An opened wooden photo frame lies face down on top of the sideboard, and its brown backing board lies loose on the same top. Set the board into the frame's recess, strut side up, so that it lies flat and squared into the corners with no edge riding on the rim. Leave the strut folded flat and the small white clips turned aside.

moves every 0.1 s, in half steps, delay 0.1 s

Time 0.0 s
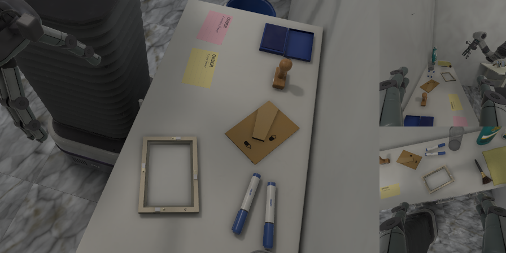C561 R458595317540590483458502409126t500425646i512574647m488574647e357595322 L563581430466507406406493533126t500575645i512426647m488426647e509616532

R498498501 L498498501
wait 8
R499496503
R506500503504500495500t500506500i500494500m500494500
R517506502510502490500t500512500i500489500m500489500
R533516502519504480500t500511500i500489500m500489500
R550522504528506473500t500509499i500490499m500490499
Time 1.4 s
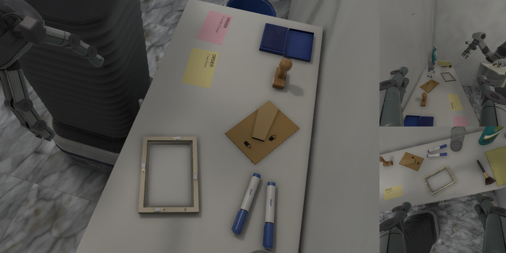C561 R460596317543589486457507410119t500431646i512567647m488567647e357597323 L563581430466507406406493533126t500575645i512426647m488426647e509616532

R566530504537508468500t500507500i500489500m500489500
R580534503543510466500t500506500i500489500m500489500
R589534507548512466500t500506500i500488500m500488500
R596536508551514469500t500506500i500489498m500489498
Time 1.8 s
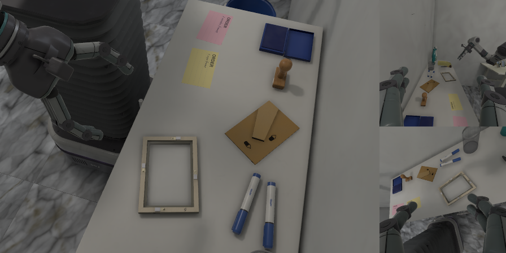C561 R477604318564576509457544421092t500443646i512552647m488552647e360605326 L563581430466507406406493533126t500575645i512426647m488426647e509616533

R603534511552514478500t500507500i500489493m500489493
R611534513555514483500t500508500i500488487m500488487 L498496504
R616532515553516493500t500509497i500488486m500488486e568498446
R616528519549518502500t500509494i500496493m500496493
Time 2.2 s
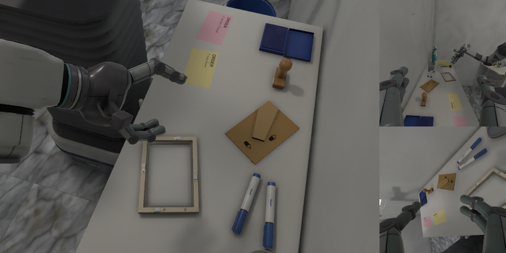C561 R501611321576559528459577450067t500452646i512535637m488535637e372608318 L563580430466507406406493533126t500575645i512426647m488426647e509616533

R611522522543520510500t500509491i500497496m500497496
R600518522533520518500t500510487
R581512521523520521500t500510494i500499499
R563508517515520522500t500498501i500501499m500501499
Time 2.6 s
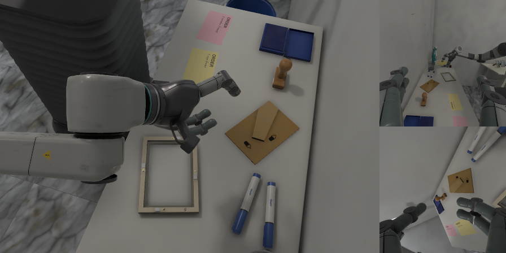C561 R522616325575556535448583478051t500463636i512531631m488531631e386601307 L563580430466507406406493533126t500575645i512426647m488426647e509616533

R551508517510522522500t500498500i500499500m500499500e575478474
R549506518505524525500t500501495e583506488
R549510523501526527500t500505495i500499500m500499500
R550514524497530531500t500508497i500493498m500493498
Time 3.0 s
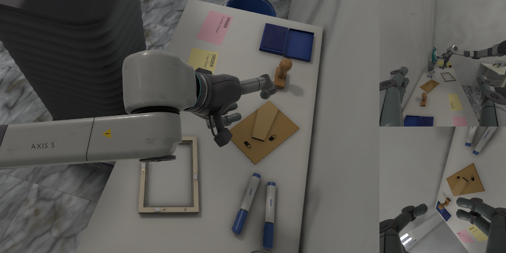C561 R535620328569566529432573494048t500465633i512531631m488530631e402596300 L563580430466507406406493533126t500575645i512426647m488426647e509616533

R546522529492536534500t500502499i500500499m500500499
R541528532488540536500t500501499i500500501m500500501
R528540533487542537500t500498500i500503501m500503501
R518556531487542537500
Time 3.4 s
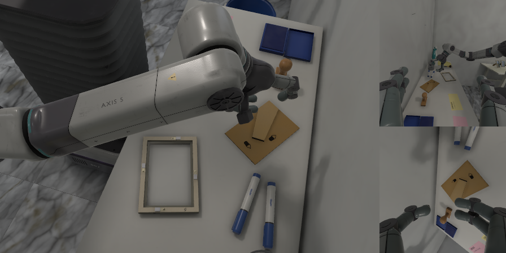C561 R546627334552585506415551514042t500470629i512529631m488529630e431602305 L563581430466507406406493533126t500575645i512426647m488426647e509616533

R507564528492536534500
R498564522498528529500
R493552513503518521500
R492534507503510514500
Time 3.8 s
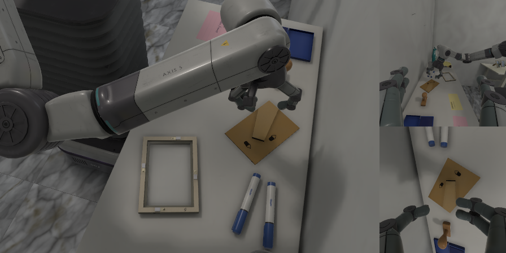C561 R547641339530595492411531534044t500469630i512530631m488530631e443606311 L563581430466507406406493533126t500575645i512426647m488426647e509616533

R495516503502504508500
R497504502501502502500
hold
hold
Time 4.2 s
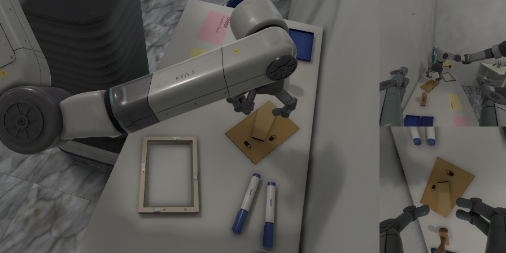C561 R546645340525597493411526537044t500469630i512530631m488530631e444607312 L563580430466507406406493533126t500575645i512426647m488426647e509616533

hold
hold
R498496501
R498494501
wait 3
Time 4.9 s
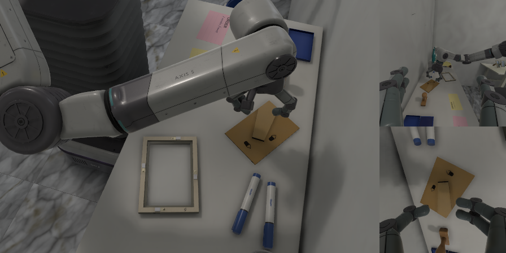C561 R546645340525597493411526537044t500469630i512530631m488530631e444607312 L563580430466507406406493533126t500575645i512426647m488426647e509616533

R506512499502500508500
R515528498504500516500
R519540501507500521500
R516546500508500526500
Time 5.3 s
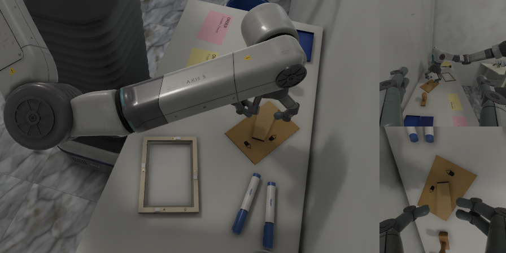C561 R548649339517598495409518538044t500469630i512530631m488530631e448607314 L563580430466507406406493533126t500575645i512426647m488426647e509616533

R510542501508500526500
R503534501506500519500
R498526501504500511500
R497518499501500506500
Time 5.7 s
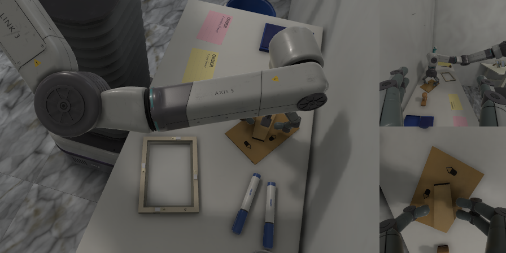C561 R550659340500600500408500538044t500469630i512530631m488530631e457607321 L563581430466507406406493533126t500575645i512426647m488426647e509616533

R497512499
R498510501
R498508501
R498506501
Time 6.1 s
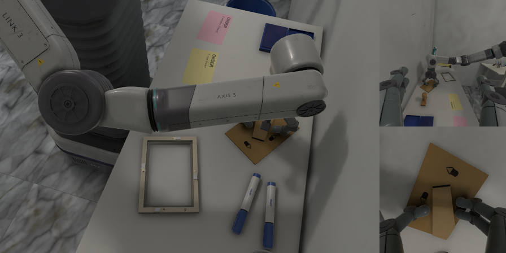C561 R550662340498600501408498538044t500469629i512530631m488530631e458608322 L563580430466507406406493533126t500575645i512426647m488426647e508616533

hold
hold
R498500501t500504500i500497500m500497500
R498498501t500506500i500495500m500495500
hold
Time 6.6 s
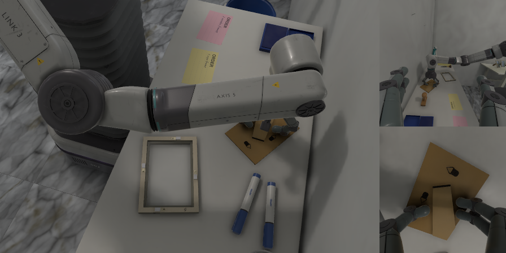C561 R550662340498600501408498538041t500471629i512529630m488529630e458608322 L563581430466507406406493533126t500575645i512426647m488426647e509616533

R496496500i500495500m500495500
Ri500495500m500499500
Rt500502500i500495500m500501500
Rt500497500i500495500
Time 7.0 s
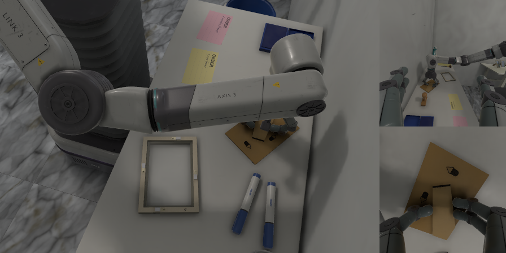C561 R550662340498600501408498538032t500475629i512523630m488525630e458608322 L563580430466507406406493533126t500575645i512426647m488426647e509616533

Rt500499500i500499500m500499500
Rt500501499i500499499m500497499
Rt500504499i500498499m500496499
Rt500504499m500496499
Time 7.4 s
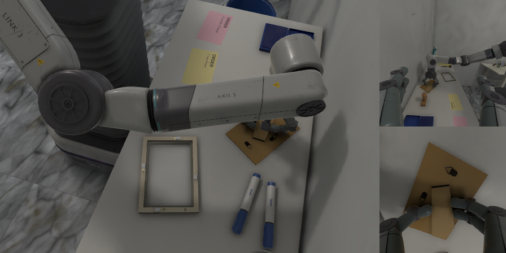C561 R550662340498600501408498538032t500474629i512521630m488525630e458608322 L563580430466507406406493533126t500575645i512426647m488426647e509616533

Rt500504499i500497499
Rt500505499i500496499
Rt500506498i500495498m500495499
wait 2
R498496501
R498494501
R498490501
R497484499
R496476498
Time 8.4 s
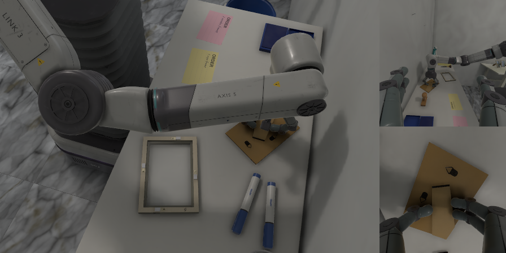C561 R550661340498600501408498538031t500475630i512521630m488524631e458607321 L563580430466507406406493533126t500575645i512426647m488426647e509616533

R493466495500492500500
R483460491500482500500e494494490
R465462478502474499500
R446468466502468499500
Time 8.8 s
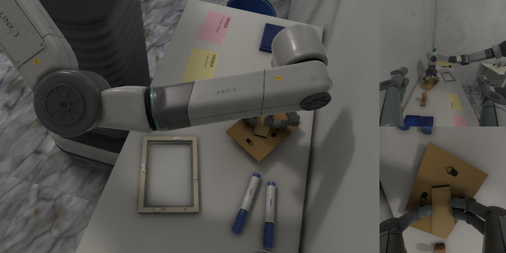C561 R548654339498600500405498532031t500475630i512521630m488524631e457606320 L563581430466507406406493533126t500575645i512426647m488426647e509616533

R430472453500466500500
R418482448500468500500
R414488445500470500500
R411494444501472502500
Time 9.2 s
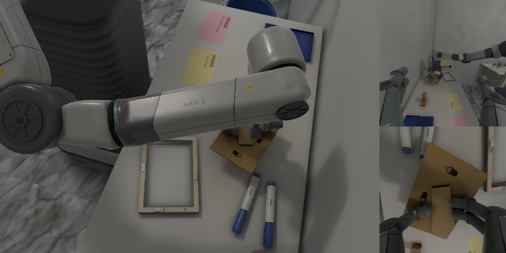C561 R532649328499600500400499505031t500475630i512521630m488524631e438602307 L563580430466507406406493533126t500575645i512426647m488426647e509616533

R413496443500472500500
R413498443497472499500
R415498447495472498500
R419502449494470497500
